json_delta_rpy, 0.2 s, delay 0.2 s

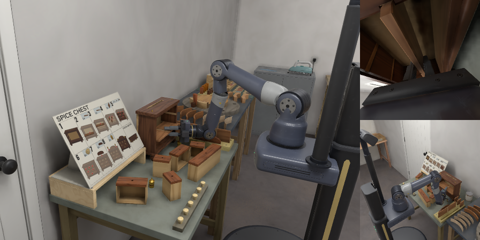R 639 -36 111, 89 46 1, 0 0 -100, 20. Base. Camera 105 1233 685, 32 -88 -35, -93 -36 5

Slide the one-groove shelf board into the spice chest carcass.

{"arm": {"position": {"x": -20.1, "y": 0.5, "z": 0.1}}}
